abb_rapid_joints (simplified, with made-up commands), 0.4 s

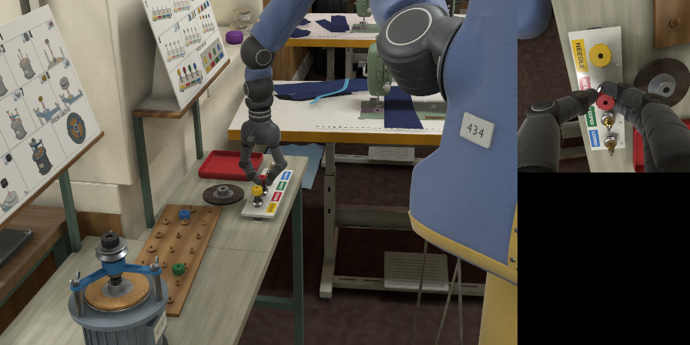R joints 52 133 -110 117 -36 3 133, -2 -814 77, 0 0 -100, 47 -88 0, 11, tips 0 -19 175, 15 5 174, -15 24 179. Torso joints 746. Base. Camera 1063 538 936, -55 -71 -44, -78 63 -4
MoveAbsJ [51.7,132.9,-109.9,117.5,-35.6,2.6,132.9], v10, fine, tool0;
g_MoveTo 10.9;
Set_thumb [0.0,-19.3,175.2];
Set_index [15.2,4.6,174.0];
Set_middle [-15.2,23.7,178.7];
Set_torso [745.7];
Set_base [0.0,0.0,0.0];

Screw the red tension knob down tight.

MoveAbsJ [51.7,133.1,-110.0,116.9,-35.8,2.9,132.9], v20, fine, tool0;
g_MoveTo 16.5;
Set_thumb [0.0,-22.6,175.5];
Set_index [15.2,8.2,174.5];
Set_middle [-15.2,27.2,179.1];
Set_base [0.0,0.2,0.0];
